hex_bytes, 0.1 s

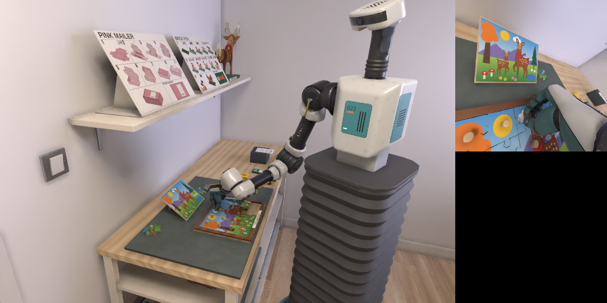R -41 695 1109, 0 100 4, -47 -4 88, 4, tips 15 37 125, 24 55 126, 7 57 125, -10 42 59, -21 40 53. Base. Camera 742, 0 36 93, 100 -1 0

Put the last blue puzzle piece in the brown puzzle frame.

8047FE80B800800800FFF8008008008008008008008008008017FE80D800800800800800800
